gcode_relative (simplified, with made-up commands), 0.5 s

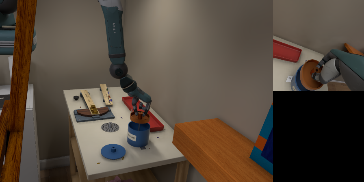R 575 -126 148, 2 11 -99, 91 -42 -3, 6, tips 15 31 124, 15 61 125, 7 44 63. Camera 166 -987 618, 38 86 -36, 92 -37 8

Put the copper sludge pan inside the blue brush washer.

G91 G1 X0.1 Y-0.3 Z-8.6 A0.0 B0.0 C0.0 S0.0
